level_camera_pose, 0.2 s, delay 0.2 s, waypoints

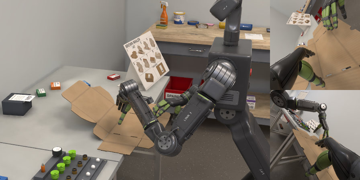R 156 826 1729, -51 82 -27, -71 -57 -41, 96, tips 16 -13 123, 21 104 125, 4 106 125, -13 107 122, -28 104 102. L -48 774 1645, -32 94 9, -16 5 -99, 96, tips 15 12 123, 21 -101 126, 4 -106 125, -12 -107 122, -28 -105 102. Base. Camera 1704, 0 36 93, 100 -1 0
R539707682449582473429443459096t500500500i500500500m500500500r500500500l500500500 L488693661468594509484505401096t500500500i500500500m500500500r500500500l500500500 B500500500

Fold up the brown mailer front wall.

Ri500501500l501500500 L489707668468594509484504401096i500496499r500501500l501501500
